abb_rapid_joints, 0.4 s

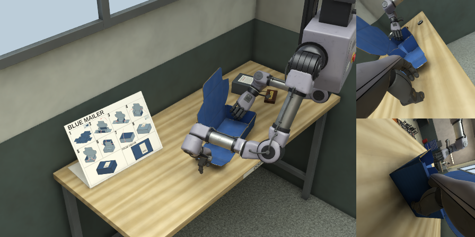R joints -6 -3 100 41 -75 -110, 416 -131 29, 48 9 -87, -11 99 4, 4, tips 15 44 122, 22 64 124, 5 63 124, -12 63 121, -32 65 109. L joints 2 29 91 65 -91 -86, 384 346 54, 0 1 -100, -4 100 1, 39, tips 15 -20 124, 23 -75 125, 5 -74 125, -13 -76 121, -34 -77 110. Torso joints 595. Base. Camera -286 1792 1451, 39 -71 -58, -88 -48 -1
T_ROB_R: MoveAbsJ [-6.0,-3.4,100.3,40.8,-75.0,-110.4], vmax, fine, tool0;
T_ROB_R: g_MoveTo 4.1;
T_ROB_R: Set_thumb [14.9,44.4,122.0];
T_ROB_R: Set_index [22.0,63.7,123.5];
T_ROB_R: Set_middle [5.0,63.3,123.7];
T_ROB_R: Set_ring [-12.2,62.8,121.4];
T_ROB_R: Set_little [-31.7,64.6,109.4];
T_ROB_L: MoveAbsJ [2.0,28.9,91.2,65.4,-90.6,-86.0], vmax, fine, tool0;
T_ROB_L: g_MoveTo 39.1;
T_ROB_L: Set_thumb [15.3,-20.5,124.2];
T_ROB_L: Set_index [23.0,-74.7,125.5];
T_ROB_L: Set_middle [5.0,-74.3,125.1];
T_ROB_L: Set_ring [-13.4,-75.9,121.5];
T_ROB_L: Set_little [-34.3,-76.7,109.6];
Set_torso [594.9];
Set_base [0.0,0.0,0.0];

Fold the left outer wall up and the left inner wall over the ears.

T_ROB_R: MoveAbsJ [-6.7,-4.1,99.0,40.5,-72.8,-113.1], vmax, fine, tool0;
T_ROB_R: g_MoveTo 0.2;
T_ROB_R: Set_thumb [18.1,64.7,111.9];
T_ROB_R: Set_index [21.2,56.4,121.4];
T_ROB_R: Set_middle [5.0,60.7,122.6];
T_ROB_R: Set_ring [-12.2,61.5,120.9];
T_ROB_R: Set_little [-31.6,64.6,109.4];
T_ROB_L: MoveAbsJ [2.3,28.2,88.1,63.7,-89.4,-88.7], vmax, fine, tool0;
T_ROB_L: g_MoveTo 42.3;
T_ROB_L: Set_thumb [15.3,-18.0,124.5];
T_ROB_L: Set_index [23.2,-75.0,125.5];
T_ROB_L: Set_middle [5.0,-74.5,125.1];
T_ROB_L: Set_ring [-13.6,-75.8,121.4];
T_ROB_L: Set_little [-34.1,-76.5,109.6];
Set_torso [594.0];
